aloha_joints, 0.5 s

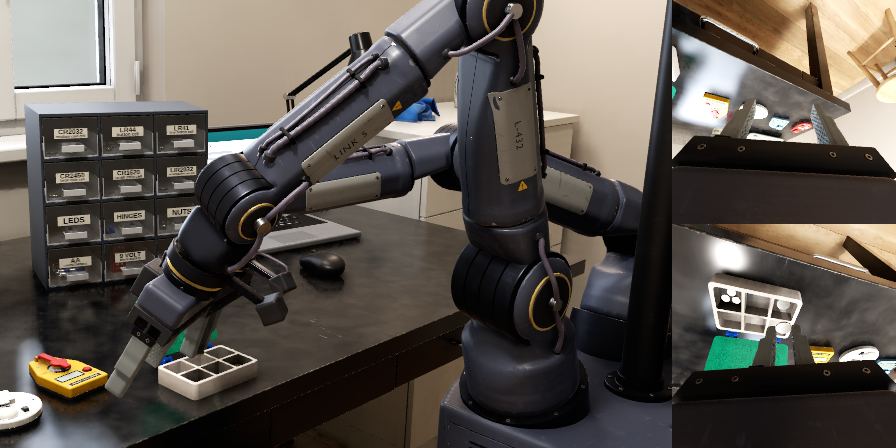R joints -63 88 -2 27 -23 69 48, 422 382 69, 32 11 -94, -34 94 0, 19. L joints 79 -2 15 112 22 30 -58, 285 572 135, 45 23 -87, -45 89 0, 70. Torso joints 401. Camera -430 1077 516, 64 -73 -25, -74 -67 4
[1.379, -0.027, 0.255, 1.954, 0.387, 0.518, -1.006, 0.63, -1.093, 1.529, -0.030, 0.479, -0.393, 1.205, 0.838, 0.17, 0.401]

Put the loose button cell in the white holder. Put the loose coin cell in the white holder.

[1.379, -0.027, 0.255, 1.954, 0.387, 0.518, -1.006, 0.63, -1.090, 1.562, -0.035, 0.493, -0.395, 1.160, 0.854, 0.12, 0.401]
